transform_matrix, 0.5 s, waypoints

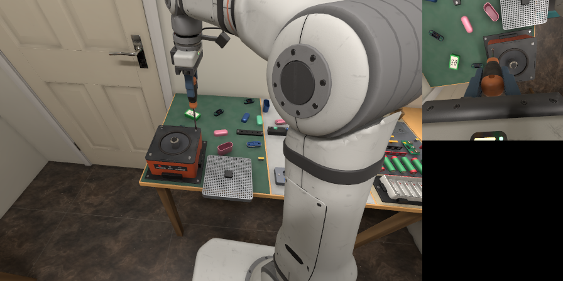R 475 283 267, 0 0 -100, -100 4 0, 31. Base. Head 8 48. Camera 2 161 580, 66 9 -74, 14 -99 0
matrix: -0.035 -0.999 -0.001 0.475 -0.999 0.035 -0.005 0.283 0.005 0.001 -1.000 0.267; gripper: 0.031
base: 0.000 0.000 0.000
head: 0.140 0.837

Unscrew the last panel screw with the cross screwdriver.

matrix: 0.738 -0.674 0.003 0.474 -0.674 -0.738 0.001 0.283 0.001 -0.003 -1.000 0.265; gripper: 0.022
